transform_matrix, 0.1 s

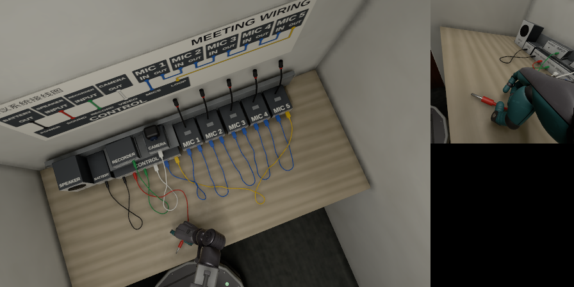R 474 -165 31, -19 28 -94, 80 60 1, 9, tips 18 28 104, 18 68 105, 6 36 87, -9 31 78, -18 32 70. Base. Camera 560 -367 1404, 17 -7 -98, -42 -91 0
matrix: -0.566 0.802 -0.190 0.474 0.753 0.597 0.277 -0.165 0.336 0.014 -0.942 0.031; gripper: 0.009; thumb: 0.018 0.028 0.104; index: 0.018 0.068 0.105; middle: 0.006 0.036 0.087; ring: -0.009 0.031 0.078; little: -0.018 0.032 0.070
base: 0.000 0.000 0.000

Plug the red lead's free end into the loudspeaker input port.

matrix: -0.587 0.783 -0.206 0.470 0.736 0.622 0.269 -0.167 0.339 0.006 -0.941 0.026; index: 0.017 0.067 0.105
